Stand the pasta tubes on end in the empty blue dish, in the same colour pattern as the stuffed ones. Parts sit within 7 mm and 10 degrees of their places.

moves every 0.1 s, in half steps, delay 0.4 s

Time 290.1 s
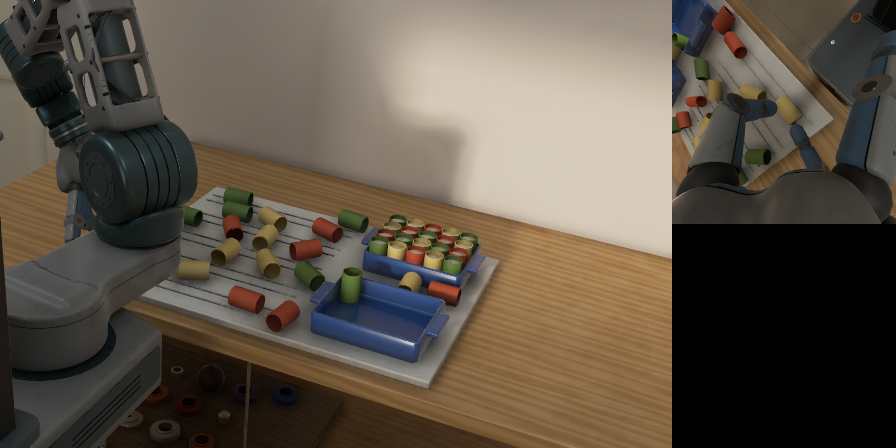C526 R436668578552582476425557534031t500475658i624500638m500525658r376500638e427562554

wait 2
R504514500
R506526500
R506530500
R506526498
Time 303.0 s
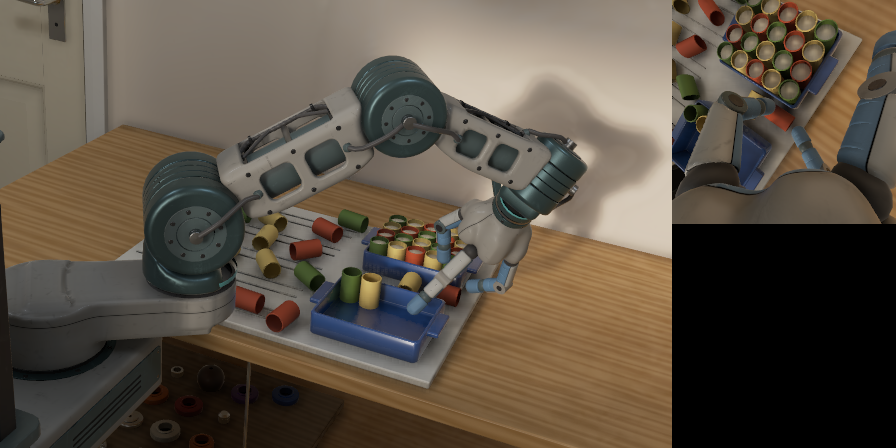C526 R561668572474585546573549451039t500471657i624500638m500529658r376500638e525586516

R490518503
R486508505
R486502507500500500500
R486498507t500505500m500495500
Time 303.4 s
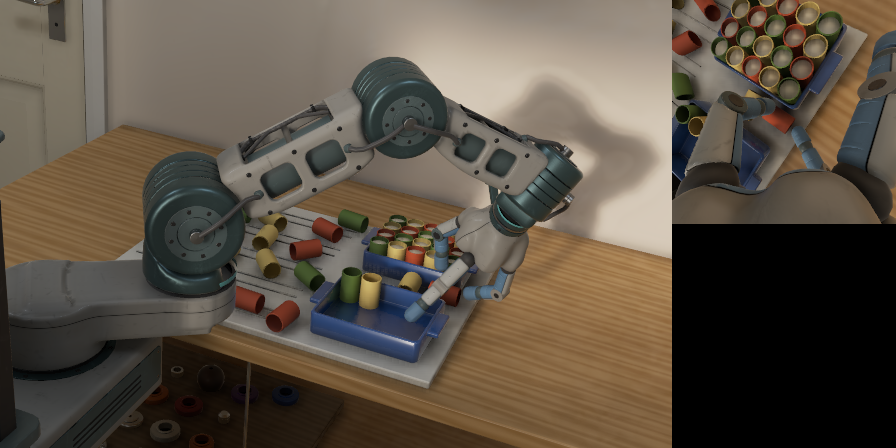C526 R561673573474585546573549452039t500471657i624500638m500529658r376500638e525587517

R490498501
R494496494t500505500m500495500
R496496492t500505500m500495500
R496496492t500505500m500495500
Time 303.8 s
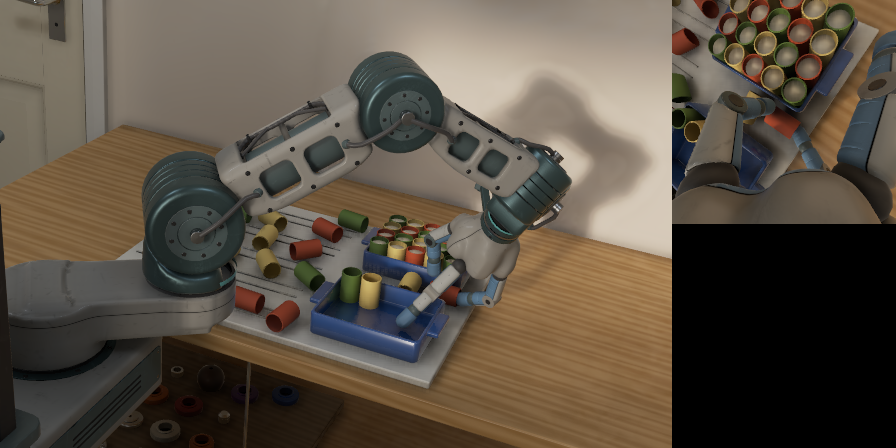C526 R558675574474585546572549451039t500471657i624500638m500529658r376500638e524585518

R494496492t500505500m500495500
R496494492t500505500m500495500
R496494494t500505500m500495500
R496496496t500505500m500495500
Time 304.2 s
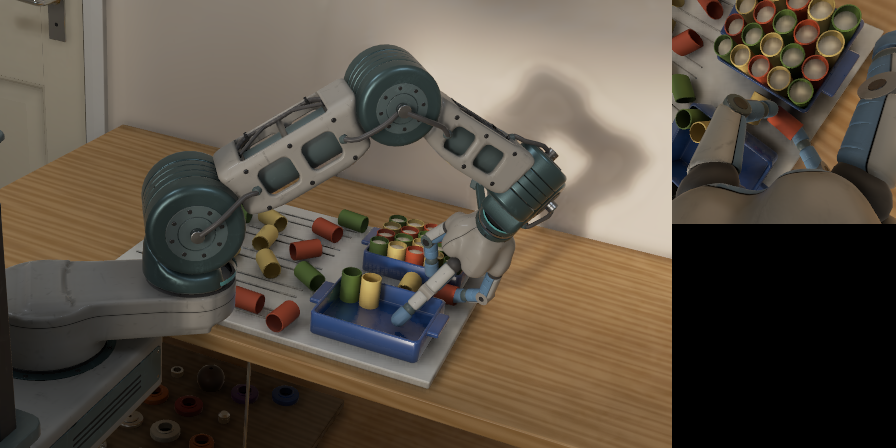C526 R556674573474585546572549451027t500477658i624500638m500523658r376500638e523583517

R498496498t500505500m500494500
R500496498t500505500m500494500
R500496500t500505500m500494500
R500494500t500506500m500494500
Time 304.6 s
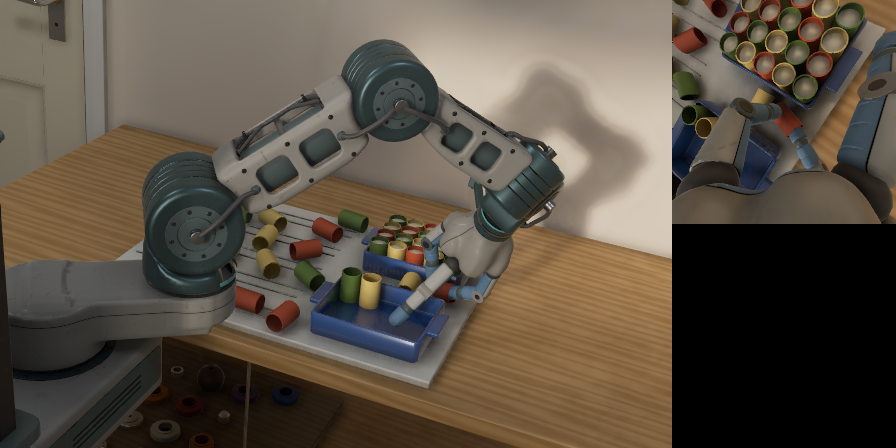C526 R555673572474585546572549451015t500484658i624500638m500517658r376500638e522581516

R500492500t500502499i500500501m500497498
R500490500i497500503m500497497r502500502
R500482500t500504498i495500504m500494497r503500502
R498476500i495500504m500495499r503500503
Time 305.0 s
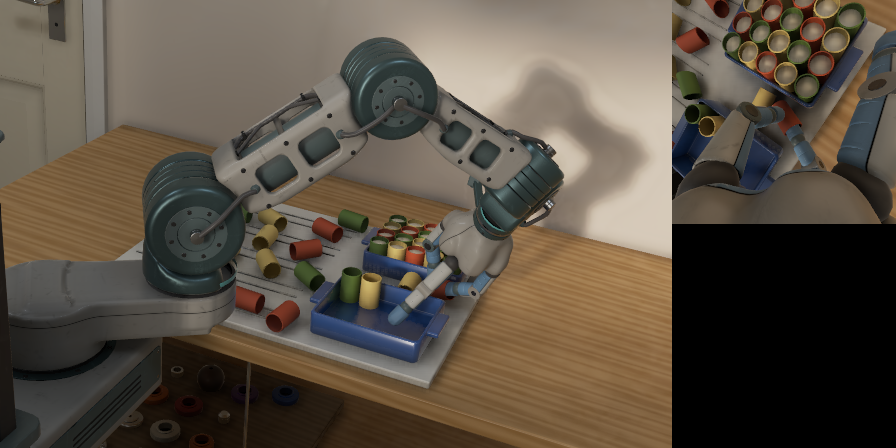C526 R555672571474585546572549451004t500489658i624500638m500512658r376500638e521581516

R498472500500496498500i496500504r503500503
R496474498498490498500i497500503r505500504
R494480496494482494500i497500502r502500502
R492486496492476492500i499500500
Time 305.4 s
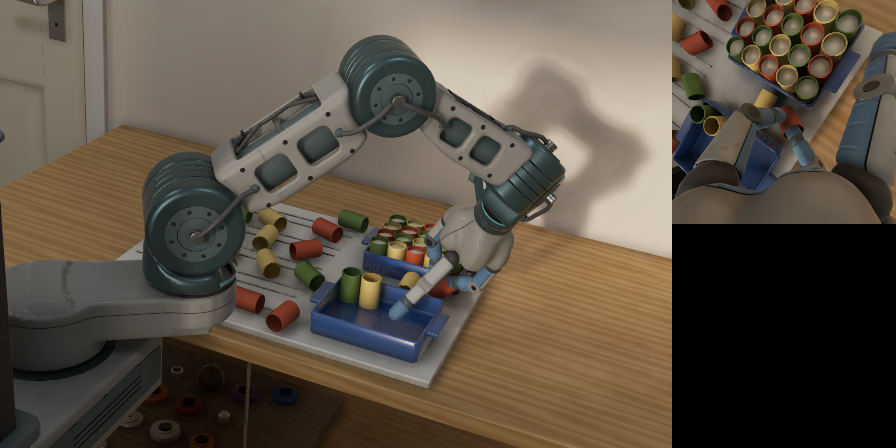C526 R555669571474585546572549451000t500491657i621500641m500509657r378500640e520580516

R488488497491470490500i501500499r501500501
R486490493491468488500i499500500r500500499
R483490491493468486500
R481488491493466486500
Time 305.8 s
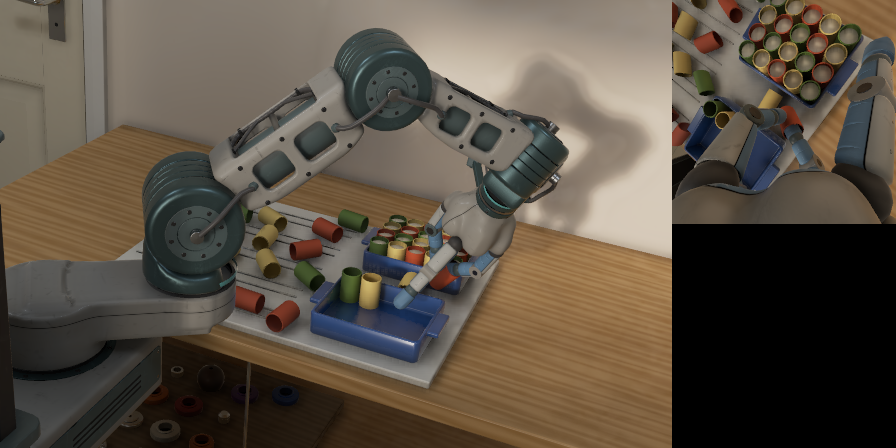C526 R554664571473587541578545457000t500491658i617500644m500509658r382500643e519578517

R483490491493466486500r502500502
R484492493493466486500r501500501
R484492493495468486500
R481490491495468484500i501500500r501500501
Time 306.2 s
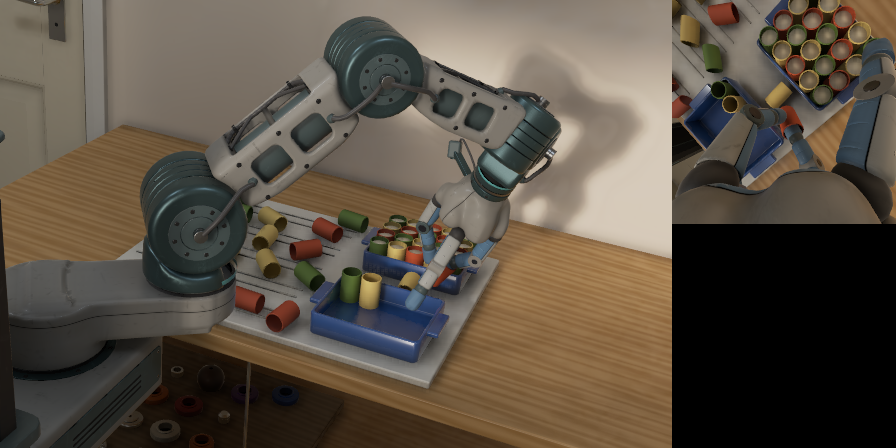C526 R551662569472591530590536475000t500491658i616500644m500509658r382500643e515574519

R481490489497466484500
R481492491497466484500
R483494491499468484500
R481492491499468486500
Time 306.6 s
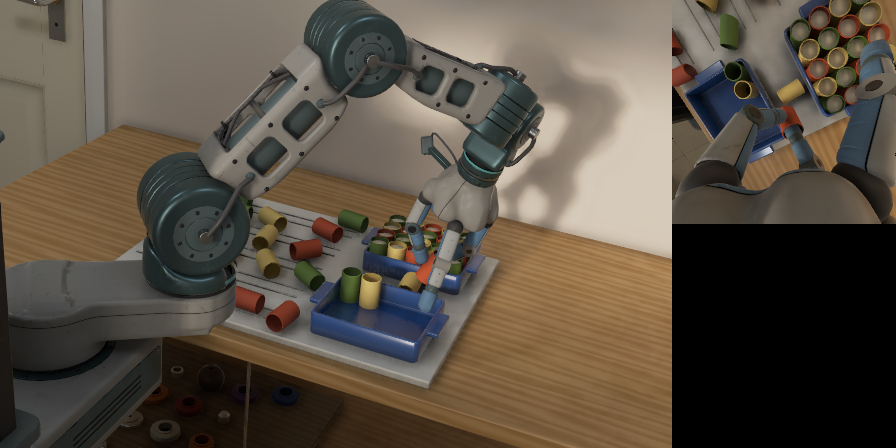C526 R548660567476595520597525497000t500491658i615500645m500509658r383500644e508569521

R481492489501468486500
R481494491501466484500
R481494489503466484500e469484478
R481494489503466486500e473486473
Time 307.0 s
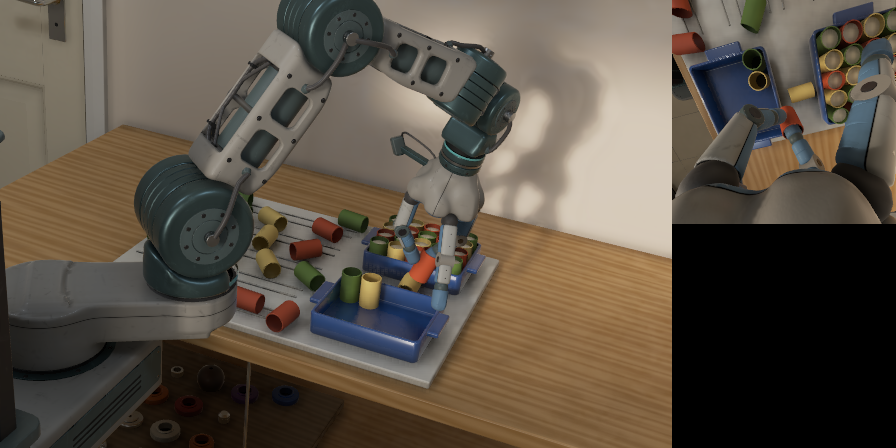C526 R544659564483598514597514522000t500491658i616500644m500509658r384500645e501564519

R481494489505468488500
R481496491505468488500
R481496489507468488500
R483496489507468488500
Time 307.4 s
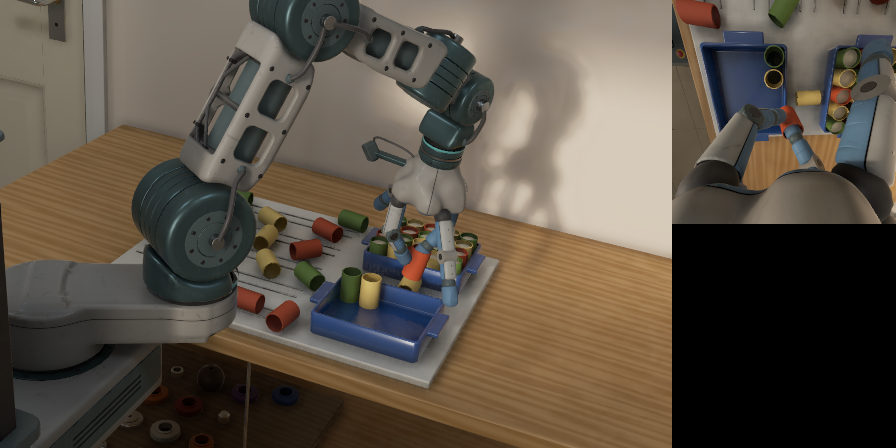C526 R540658562491599512589502546000t500491658i616500645m500509658r384500645e494560515

R483498489507470488500
R485502491507474490500
R488504495506482494500
R492506496504490498500
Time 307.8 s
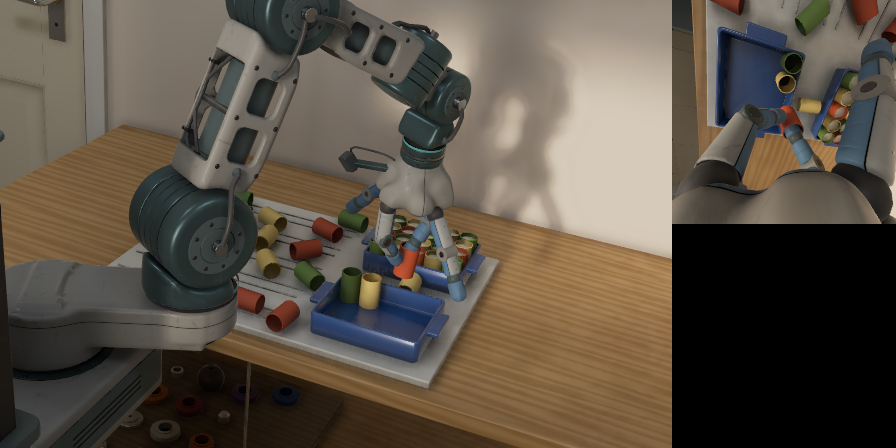C526 R536657560498599516575491566000t500491658i616500645m500509658r384500645e488557509

R496504498502494500500
hold
hold
hold
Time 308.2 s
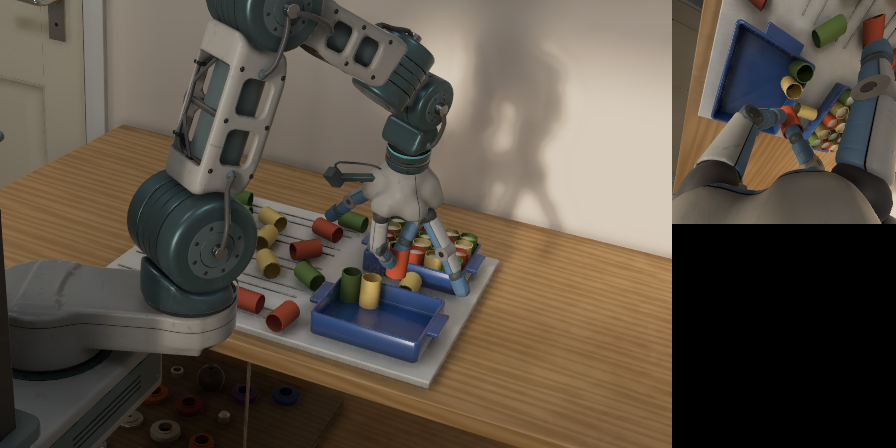C526 R534657558501598520562483577000t500491658i616500645m500509658r384500645e486556506

hold
hold
hold
R500510500498500498500
R498520500496502494500
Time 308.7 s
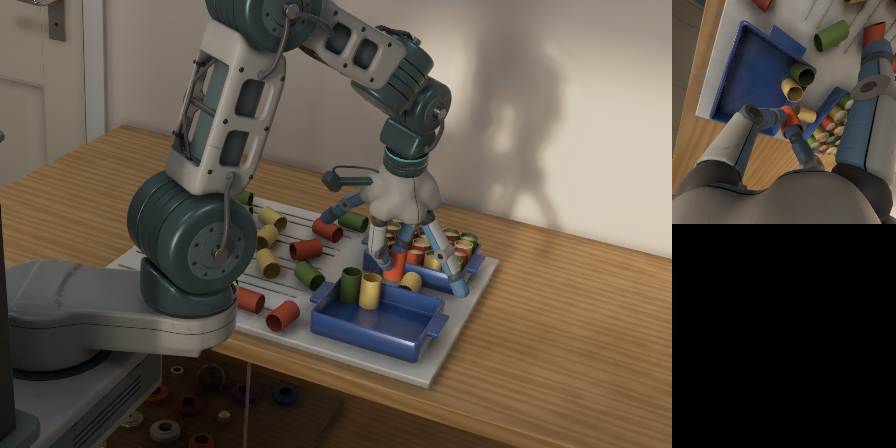C526 R533657558501598521561483578000t500491658i616500645m500509658r384500645e486556505

R498528502
R498530502500500498500
R498532500502500498500
R496532502504500498500
R496532504504500498500
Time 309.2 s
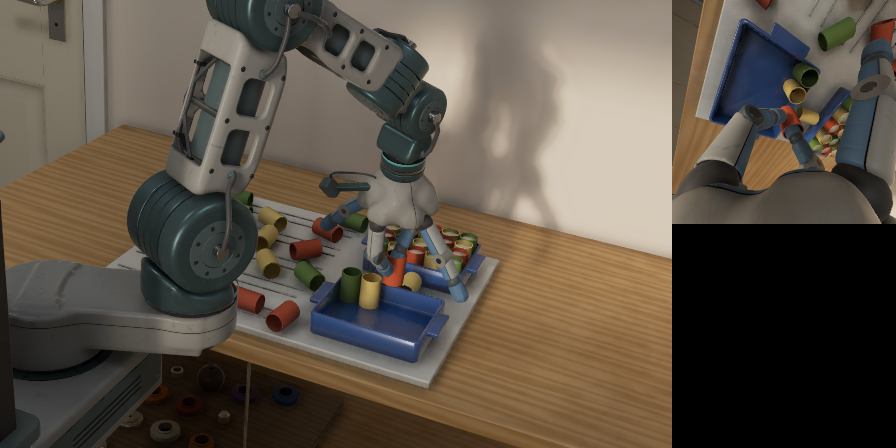C526 R533661558503598519561483578000t500491658i616500645m500509658r384500645e486557507

R498530508504500496500
R498524506504500496500
R500516502504500498500t500502499m500497498
R500508498t500501500m500499500
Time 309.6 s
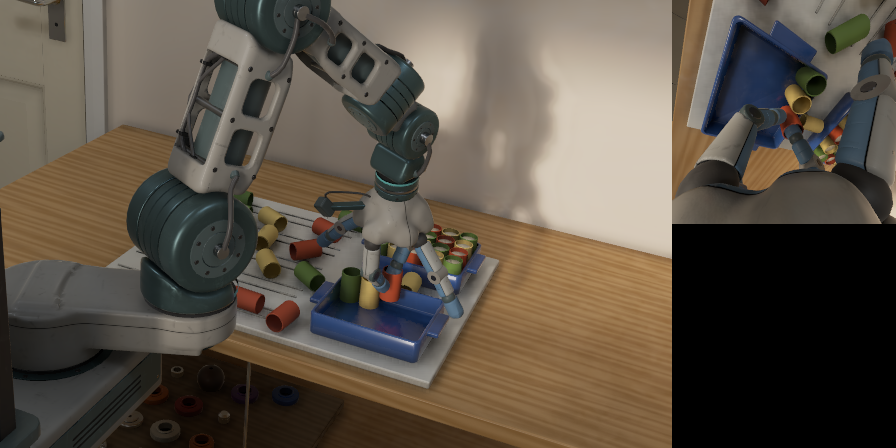C526 R533668559504598521561481577000t500491658i616500645m500509658r384500645e489558509

Rt500499500m500501500
R496496498502500498500t500497500m500503500
R496492496506500496500t500495500m500505500
Rt500495499i504500497m500505499r496500497
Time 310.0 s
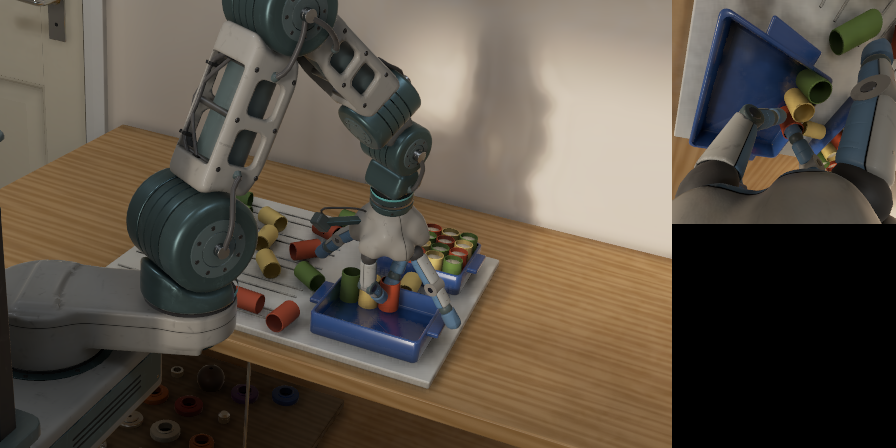C526 R533672559506597523560478577000t500491658i616500645m500509658r384500645e490559510

Ri506500495r494500495
Ri506500495r494500495
Ri504500496m500501500r496500496
R500498500m500499500
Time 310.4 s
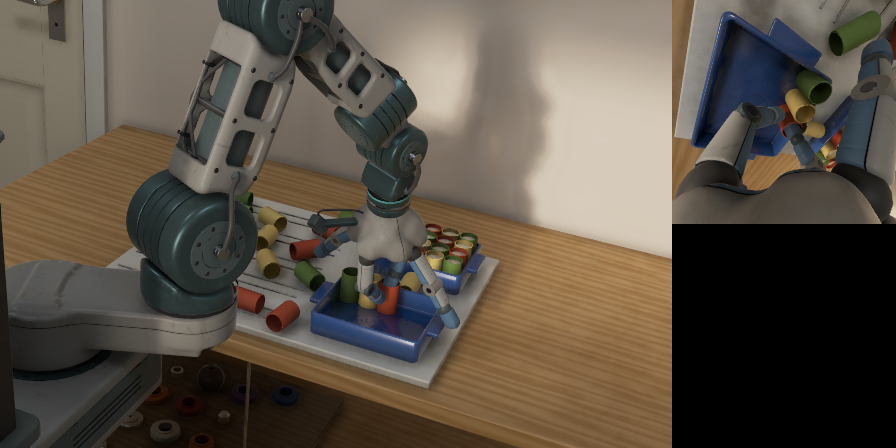C526 R532671559508596526560475576008t500487658i617500644m500513658r383500644e489558508

R500488500i502500498m500499500r498500498
R500478500
R496472500498504500500
R488474505494506504500t500494500m500507500
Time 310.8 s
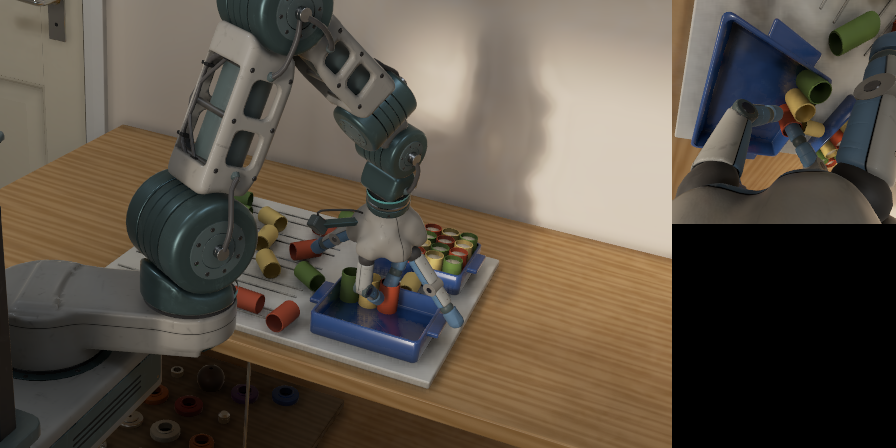C526 R532671559508596526560475576011t500485657i623500639m500515657r377500639e489558508

R473480512488512509500t500492500m500508500
R461488514483518513500
R449490519479522515500m500504500
R443494519477524517500
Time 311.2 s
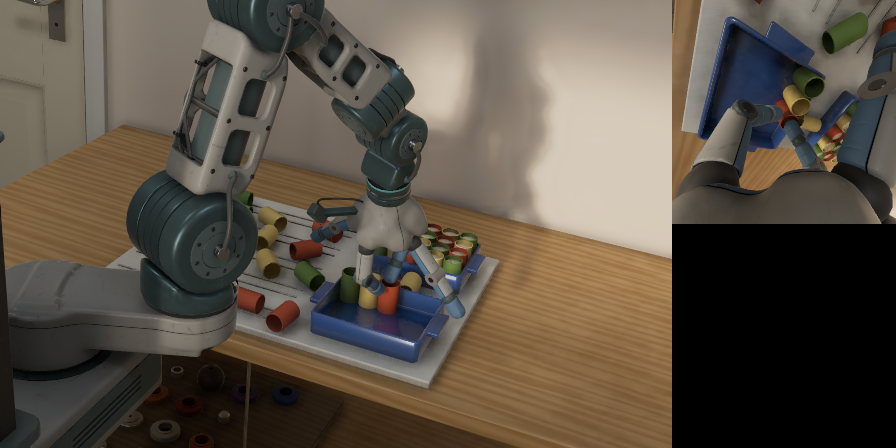C526 R531666559507597524562477575012t500484657i624500638m500515657r376500638e485556507

R439496521477524521500
R439498521479524521500
R437498521481524521500
R435500520483524523500
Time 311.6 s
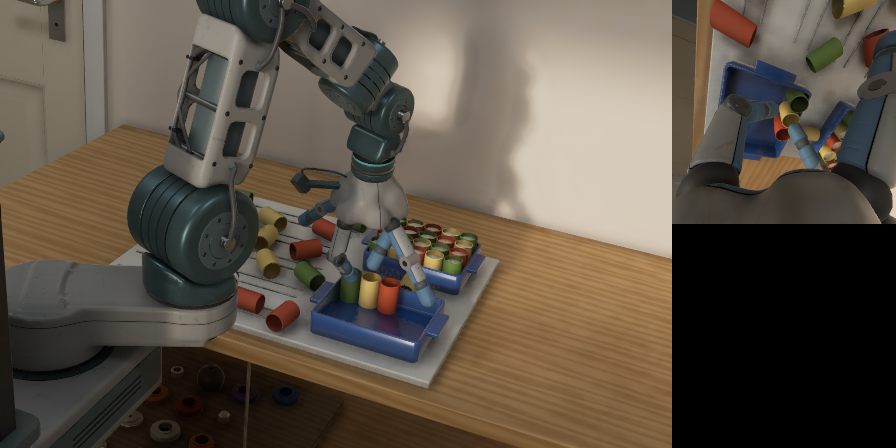C526 R520664562499600509575495566026t500477657i624500638m500522657r376500638e482556513

R435502520483524525500
R435502522483522525500
R433504522485522527500e518514535
R433504520487524527500
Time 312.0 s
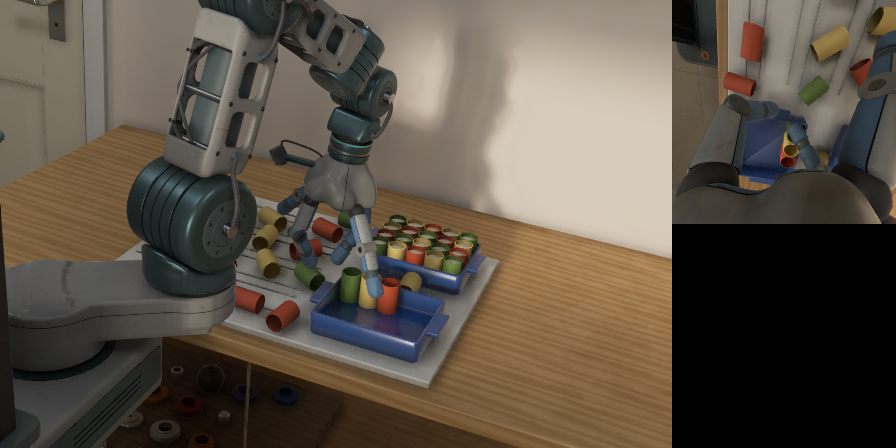C526 R506663567484599496585516551026t500477657i624500638m500523657r376500638e482557522

R435504518489526527500
R433508520490524529500
R433510520492524529500
R437510517494524528500
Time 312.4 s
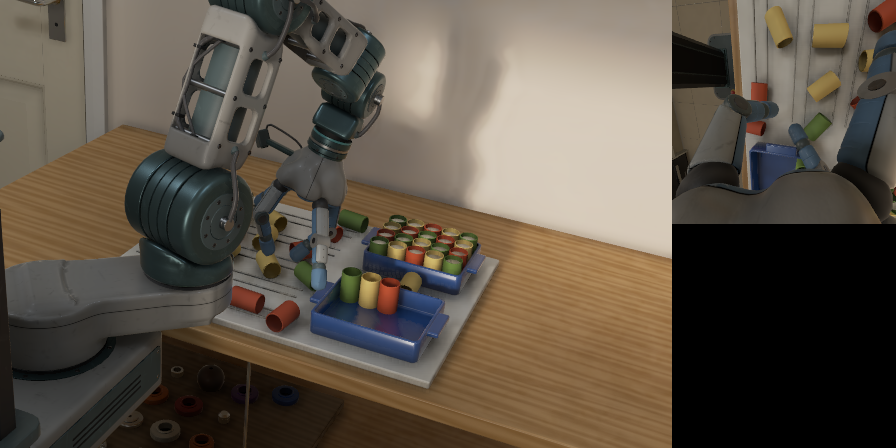C526 R491664571465593490587537532026t500477657i624500638m500523657r376500638e485559530

R443510515495522526500
R453512513497518522500
R466514510499512514500
R478512505
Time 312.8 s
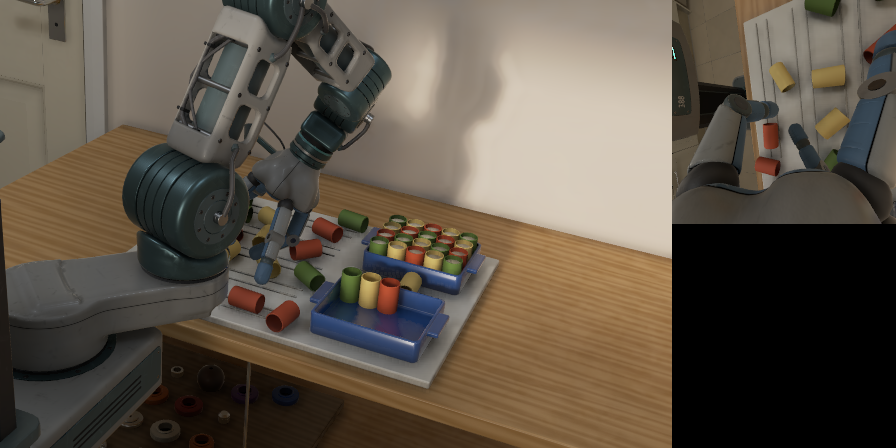C526 R477665575445583491582555514026t500477657i624500638m500523657r376500638e488563538

R490508501
hold
R500500500
hold
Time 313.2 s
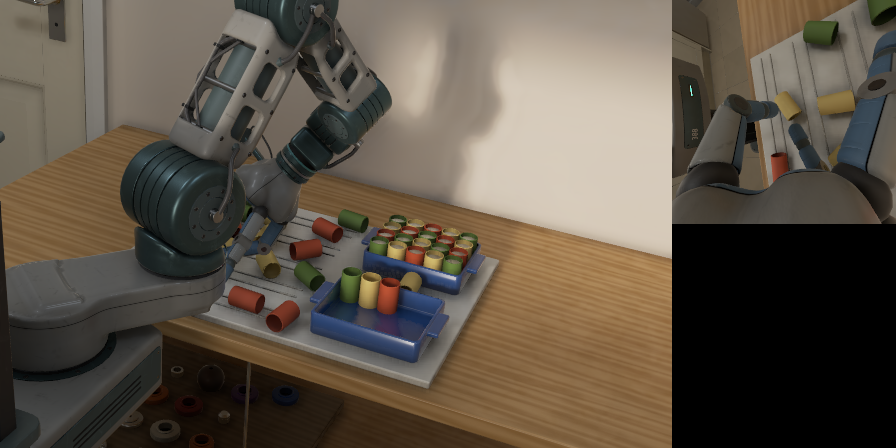C526 R468668577436577495577564505026t500477657i624500638m500523657r376500638e491565542

hold
hold
hold
R498514502
R496528502
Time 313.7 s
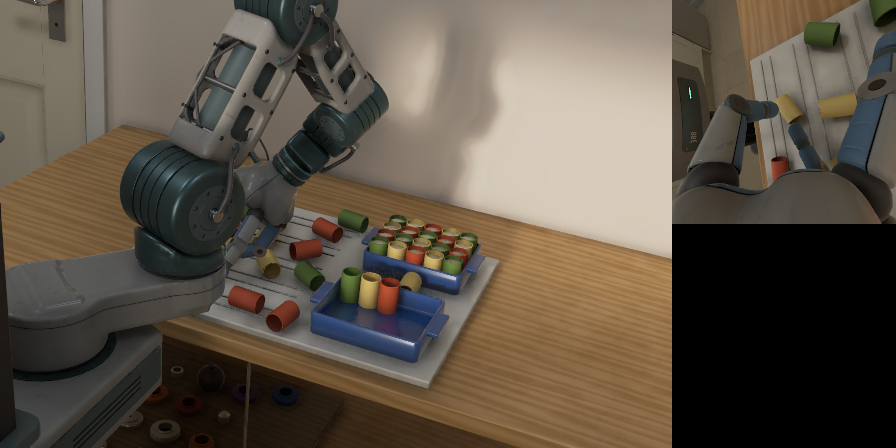C526 R468668577436577495577564506026t500477657i624500638m500523657r376500638e490565542

R494530500
R494526498
R492516498
R488508499
R484502499
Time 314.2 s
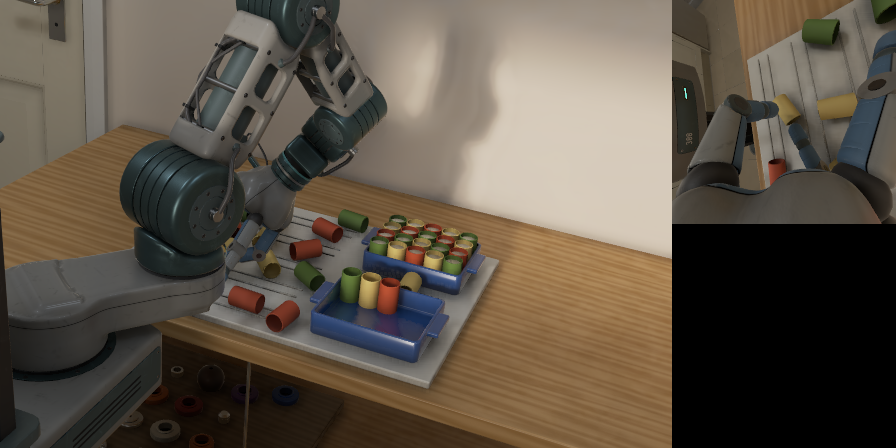C526 R467672577436577495576564505026t500477657i624500638m500523657r376500638e492567544

R484500499t500504500m500495500
R490498501
Rt500504500m500495500
R500496500t500504500m500495500
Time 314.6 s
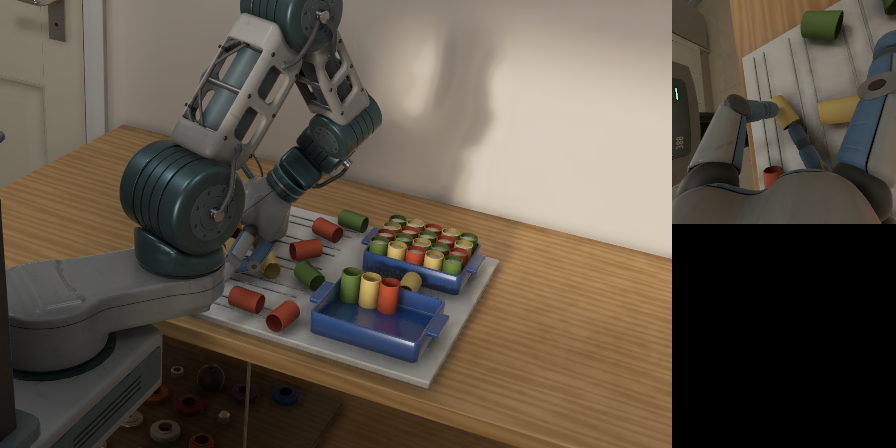C526 R465675577436577495576564505026t500477657i624500638m500523657r376500638e491567545

R500496500t500504500m500495500
R500496500t500504500m500495500
R500496500t500504500m500495500
R500496500t500504500m500495500
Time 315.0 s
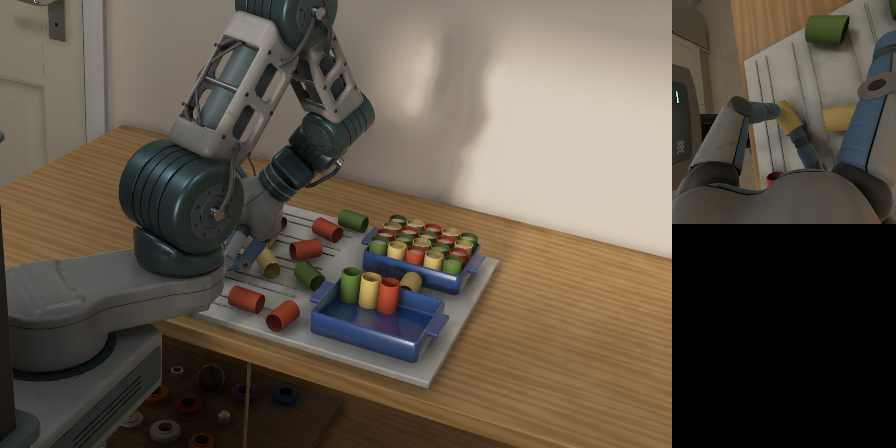C526 R463675577436577495577564506018t500481657i624500638m500518657r376500638e491567545

R500496500t500504500m500495500
R500494500t500505500m500494500
R502490500t500501499i499500501m500497498
R502482500t500501499i496500503m500497498r503500503
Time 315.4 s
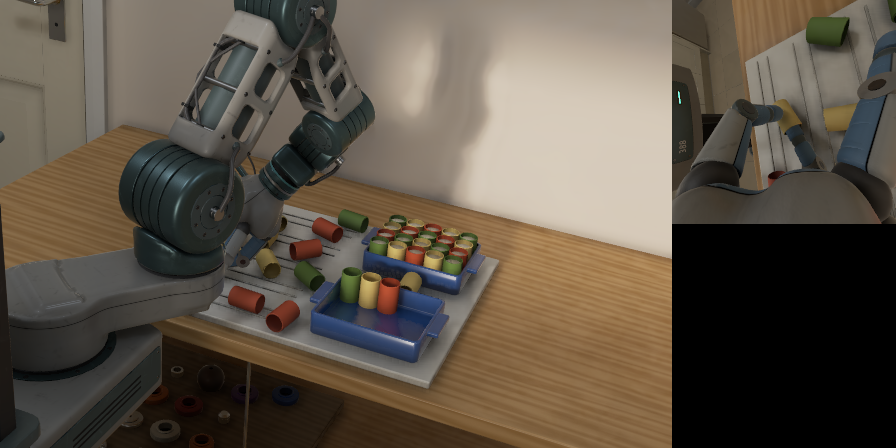C526 R463674577436577495577564506007t500486657i624500638m500512658r376500638e490566545

R500476500500498500500t500503498i496500504m500495497r505500505
R504472498500498498500i496500504r506500505
R512470495500496496500t500503500i496500503m500496499r502500502
R528472492501490490500i497500503r501500501
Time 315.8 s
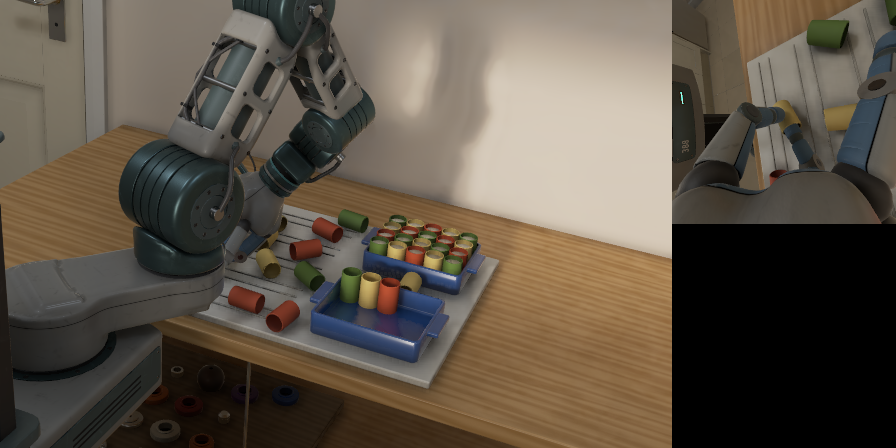C526 R464672577436577495577564505001t500489657i624500638m500509658r376500638e489565544

R543478488503484482500r502500501
R559480483503480476500t500502499i498500502r501500501
R571480480505478474500i499500500
R577482480507478474500i502500499r502500501e492488460
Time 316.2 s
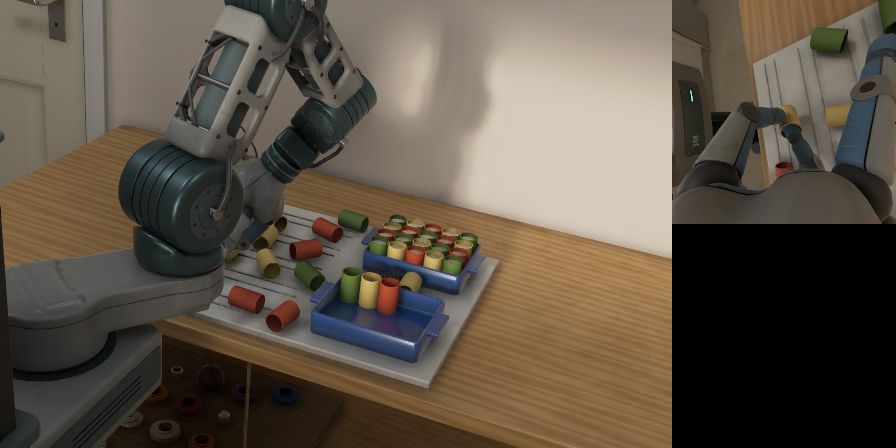C526 R466666576438578494578562508000t500490657i619500643m500508657r381500642e486562540

R579484478507478474500r501500500
R581486476509478473500
R581486476509478473500r501500501
R583486475509478473500
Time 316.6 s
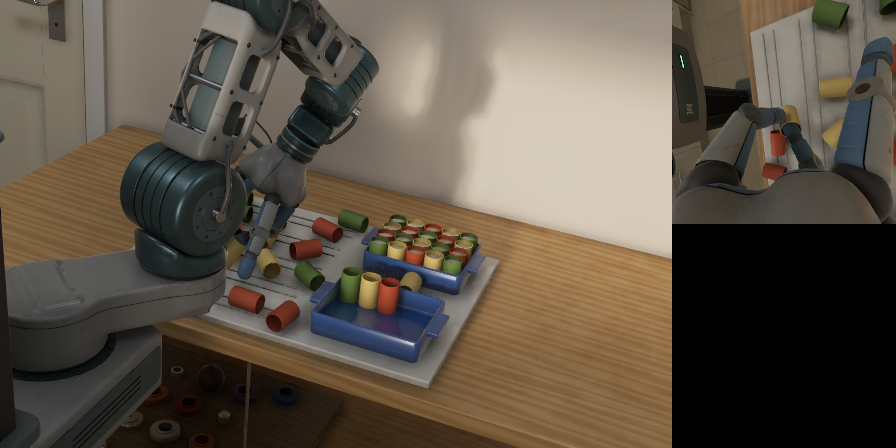C526 R480662573454588489586547522000t500490658i617500644m500508658r382500643e483559532

R585488475511478473500
R585490475513476473500
R585492475515476473500
R585494473515478475500
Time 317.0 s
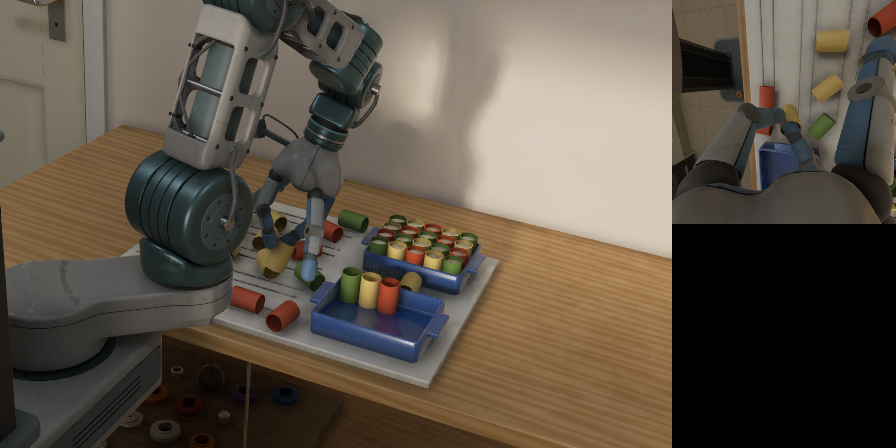C526 R498659567474596489588529538000t500490657i619500642m500508658r383500644e481557524

R585494473515478477500
R579496476515480477500
R573498478515482479500
R561502481513484483500
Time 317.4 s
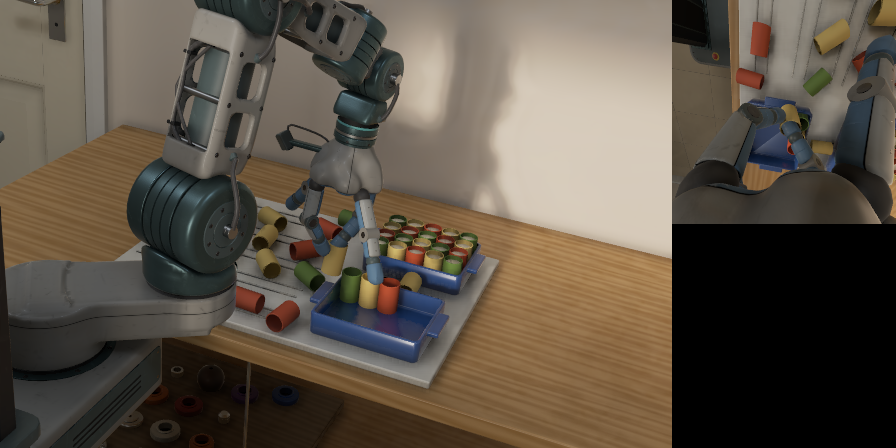C526 R516657562493600496583508555000t500490658i619500642m500508658r384500645e481556516

R549504485511486485500
R532508490508492492500
R520508493
R510506497
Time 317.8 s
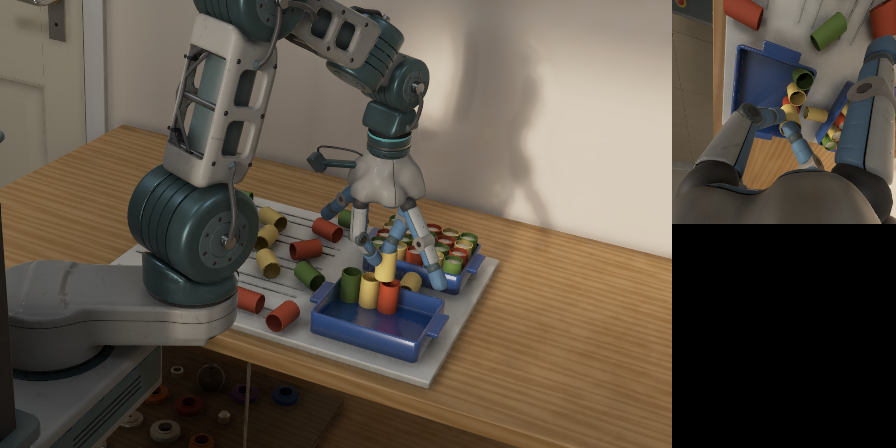C526 R533656557507599507574490567000t500490658i619500642m500508658r384500645e483556509

R504502500500500498500
hold
hold
hold
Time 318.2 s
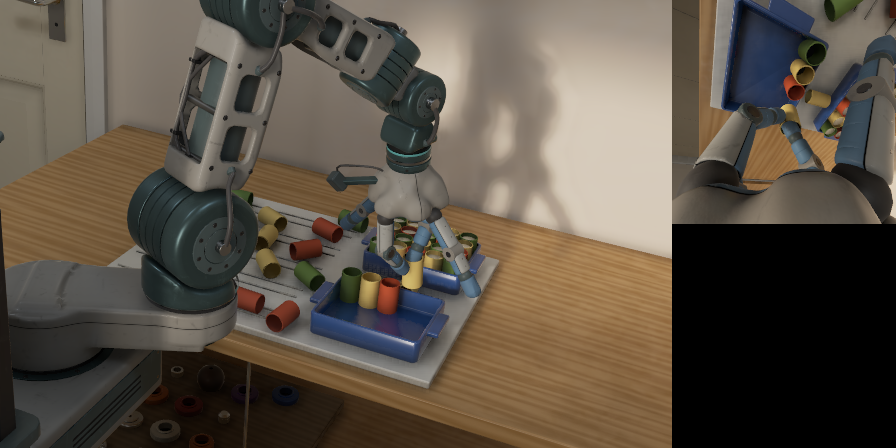C526 R540658556512599512570483570000t500490658i619500642m500508658r384500645e484556508

hold
hold
R502496502496500506500
R504494502491500515500
R504496504489500517500
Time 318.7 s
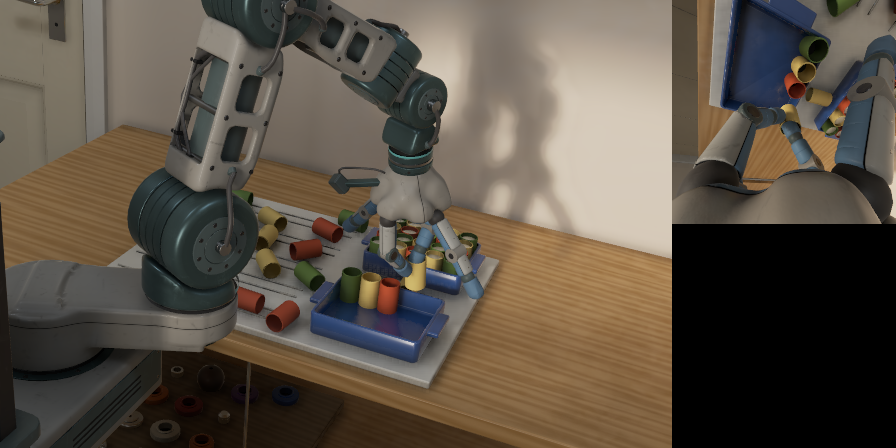C526 R540658556513598512570483570000t500490658i619500642m500508658r384500645e484556508

R504502504489500515500
R500508502
R500516502
R500522500
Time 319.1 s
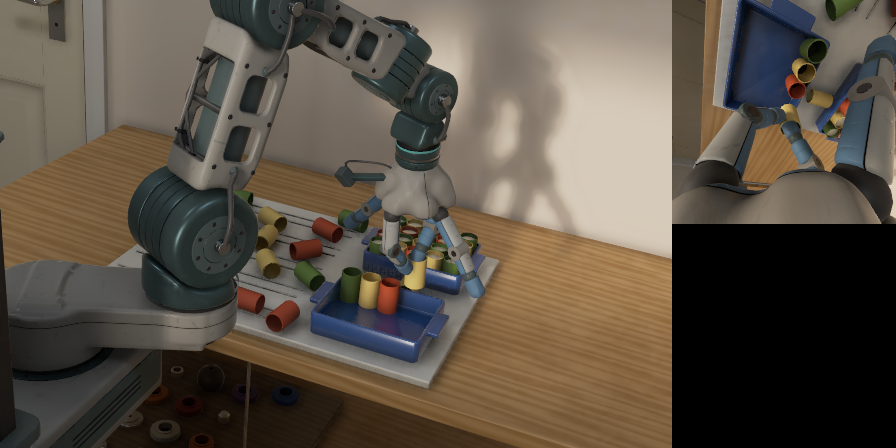C526 R540657556505600507571492570000t500490658i619500642m500508658r384500645e488558511

R500528500
R498532502
R496534502
R496532506
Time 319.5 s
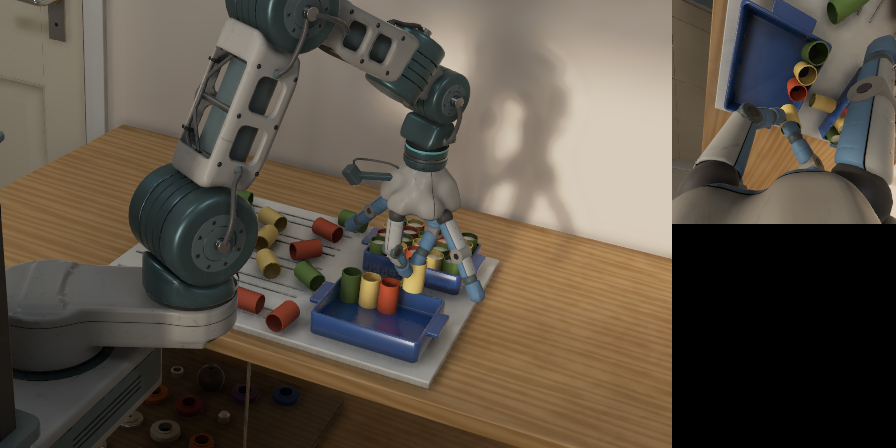C526 R541660556501600504571496571000t500490658i619500642m500508658r384500645e491559514

R498530508
R498524506
R500516502502500498500m500497498
R500508500t500501500m500499500
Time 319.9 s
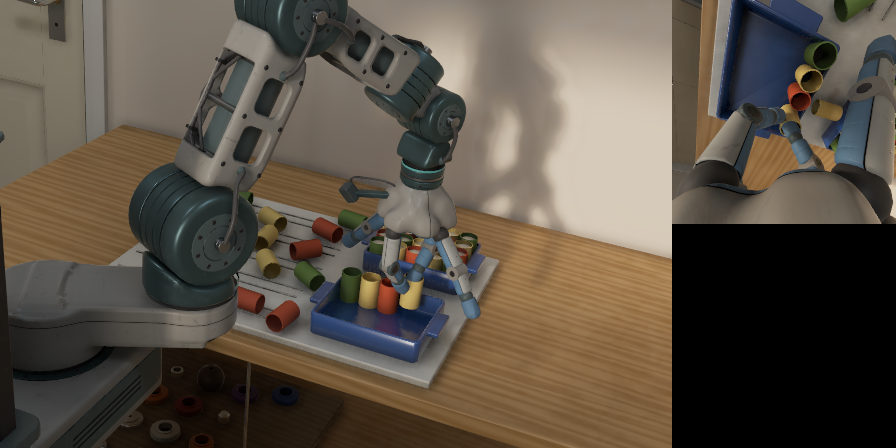C526 R540667557501600504571496571000t500490658i619500642m500508658r384500645e493561517

R498502498t500499500m500501500
R498498498t500496500m500504500
R498494498t500494500m500505500
R498494498t500496500m500505500
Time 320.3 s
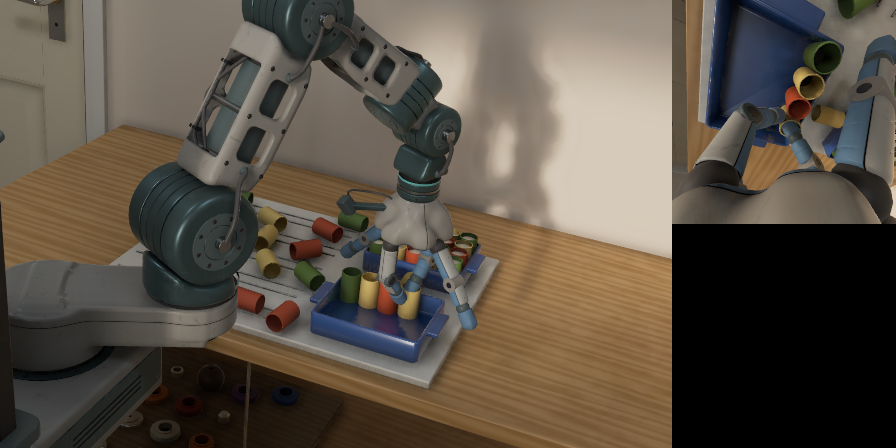C526 R540671558502600505571495571000t500490658i619500642m500507657r384500645e495562518

Rt500499500i502500498m500504500r497500498
Ri503500497m500503500r494500495
Ri504500497r494500495
Ri503500497m500501500r495500496
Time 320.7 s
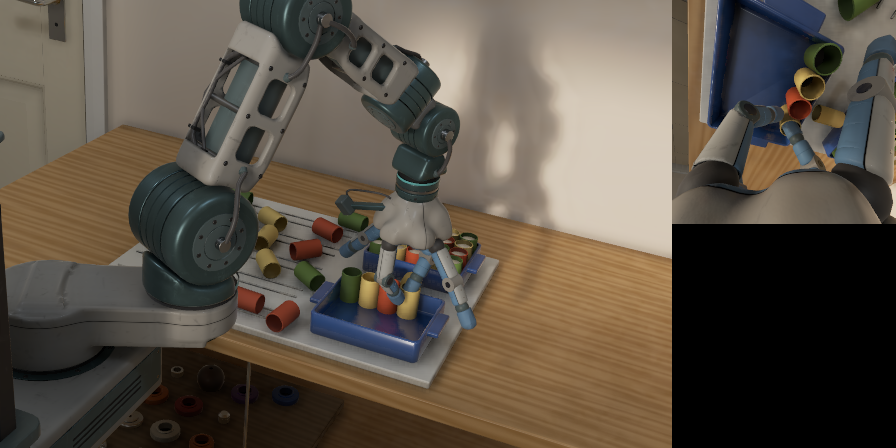C526 R539670557502600505571495571008t500485658i619500642m500512658r384500645e494561518

hold
hold
hold
R500488500
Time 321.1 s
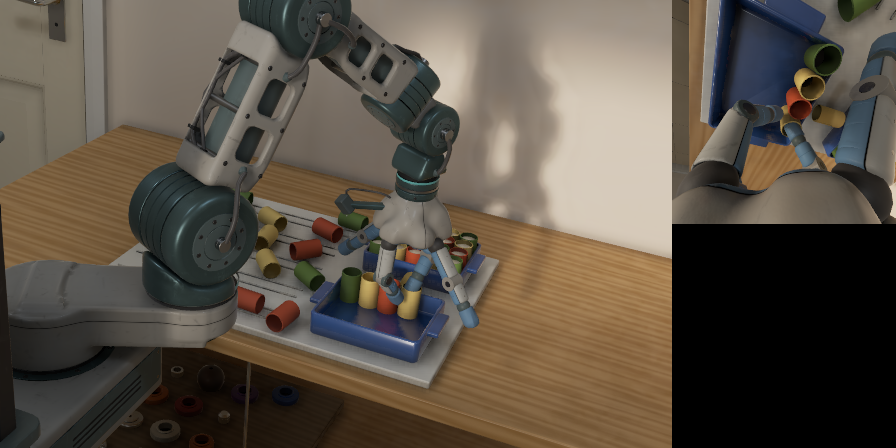C526 R539670557502600505571495571010t500485658i623500640m500514658r378500640e494561518

R500478500t500494500m500506500r499500499e495498486
R500472502500504502500t500486500m500514500
R502474502500510502500
R503480510502518502500t500492500m500509500r499500499
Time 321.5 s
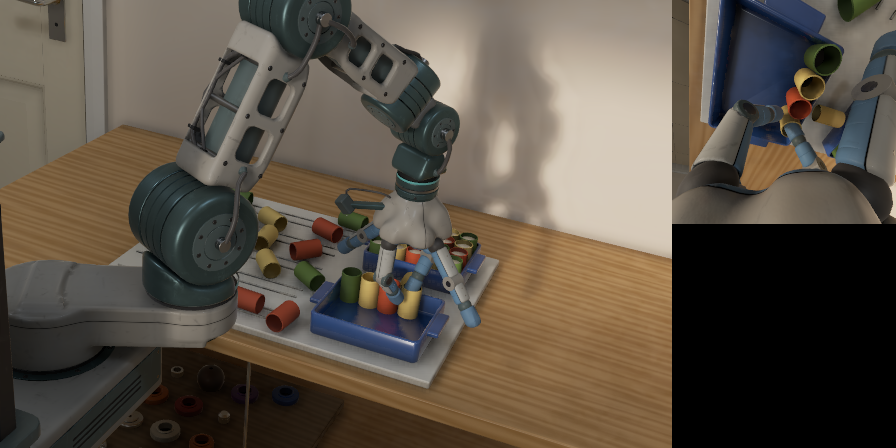C526 R539669557502600505571495571010t500485658i623500639m500515658r377500639e493561517

R503486516502528504500
R505490518502534506500
R505494518504536504500
R503498520504536504500
